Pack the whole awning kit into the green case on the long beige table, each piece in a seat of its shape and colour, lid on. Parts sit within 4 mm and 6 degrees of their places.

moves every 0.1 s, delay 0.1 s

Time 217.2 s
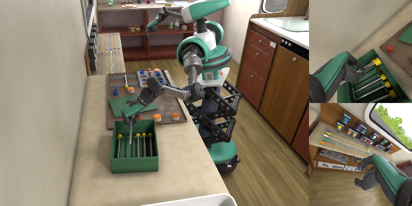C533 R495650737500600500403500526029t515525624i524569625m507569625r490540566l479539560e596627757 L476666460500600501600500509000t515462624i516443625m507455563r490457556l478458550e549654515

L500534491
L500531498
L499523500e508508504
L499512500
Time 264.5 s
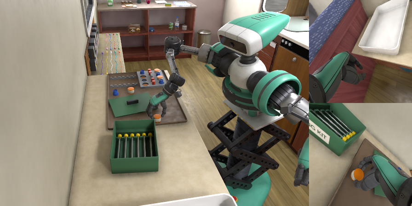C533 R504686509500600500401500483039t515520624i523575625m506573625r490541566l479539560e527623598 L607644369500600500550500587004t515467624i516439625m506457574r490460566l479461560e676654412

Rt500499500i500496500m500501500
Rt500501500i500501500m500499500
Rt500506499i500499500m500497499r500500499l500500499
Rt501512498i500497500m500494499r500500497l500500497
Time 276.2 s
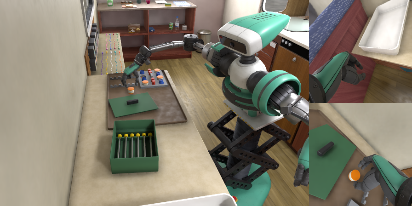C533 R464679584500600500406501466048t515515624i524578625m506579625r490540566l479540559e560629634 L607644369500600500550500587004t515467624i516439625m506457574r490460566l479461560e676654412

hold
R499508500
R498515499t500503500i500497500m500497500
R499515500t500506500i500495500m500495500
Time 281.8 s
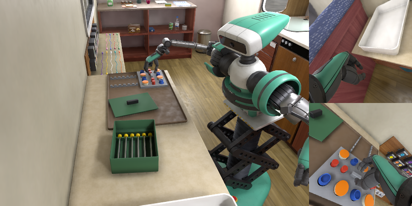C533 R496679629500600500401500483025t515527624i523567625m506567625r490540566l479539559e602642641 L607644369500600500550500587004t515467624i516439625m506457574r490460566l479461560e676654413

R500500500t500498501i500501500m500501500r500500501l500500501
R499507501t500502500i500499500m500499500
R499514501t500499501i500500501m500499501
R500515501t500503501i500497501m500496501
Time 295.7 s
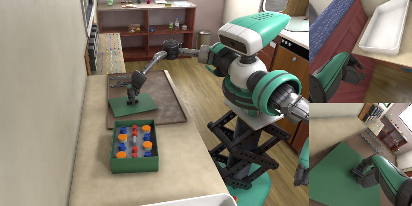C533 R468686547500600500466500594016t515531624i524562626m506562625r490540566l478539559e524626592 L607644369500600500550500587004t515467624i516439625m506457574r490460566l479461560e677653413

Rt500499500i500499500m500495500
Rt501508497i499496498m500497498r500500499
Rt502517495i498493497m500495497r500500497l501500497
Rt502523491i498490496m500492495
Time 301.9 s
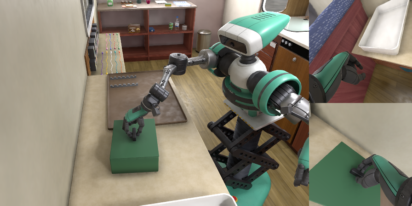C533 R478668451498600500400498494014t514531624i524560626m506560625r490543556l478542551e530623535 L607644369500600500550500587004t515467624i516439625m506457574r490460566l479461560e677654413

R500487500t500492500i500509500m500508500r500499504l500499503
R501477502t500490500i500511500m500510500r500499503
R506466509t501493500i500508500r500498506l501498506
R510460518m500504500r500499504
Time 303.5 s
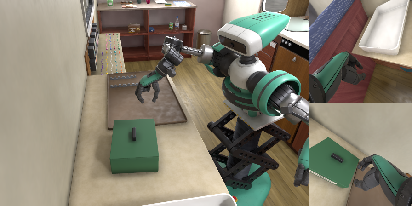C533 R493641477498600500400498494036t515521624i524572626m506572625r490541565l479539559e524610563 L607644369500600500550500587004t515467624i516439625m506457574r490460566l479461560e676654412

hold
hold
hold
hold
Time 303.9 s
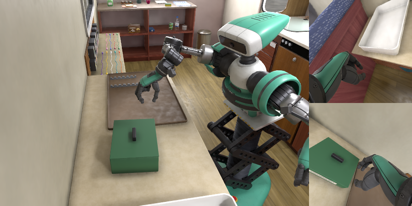C533 R493641477498600500400498494036t515521624i524572626m506572625r490541565l479539559e524610563 L607644369500600500550500587004t515467624i516439625m506457574r490460566l479461560e676654412

hold
hold
hold
hold
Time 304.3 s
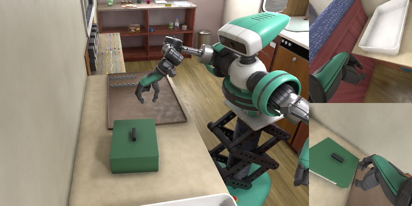C533 R493641477498600500400498494036t515521624i524572626m506572625r490541565l479539559e524610563 L607644369500600500550500587004t515467624i516439625m506457574r490460566l479461560e676654412

done
